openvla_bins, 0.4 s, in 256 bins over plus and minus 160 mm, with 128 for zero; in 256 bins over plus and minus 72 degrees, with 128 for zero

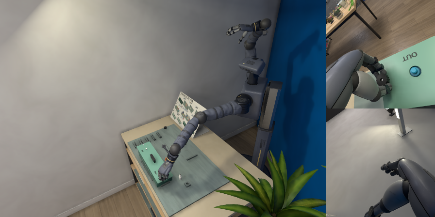R 526 -522 1463, -55 51 67, -84 -36 -41, 96, tips 15 -12 123, 21 106 124, 4 106 125, -13 107 122, -28 104 102. L 9 468 1345, 10 84 53, 77 -40 49, 20, tips 22 -26 124, 23 -62 125, 5 -61 125, -10 -41 57, -21 -41 52. Base. Camera 1219, -10 -84 -53

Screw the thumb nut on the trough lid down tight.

128 128 128 128 128 128 255 128 128 128 128 128 128 128 128 128 128 128 128 128 128 128 128 128 128 125 157 141 15 126 128 127 128 128 128 128 128 128 128 127 127 128 127 127 128 128 128
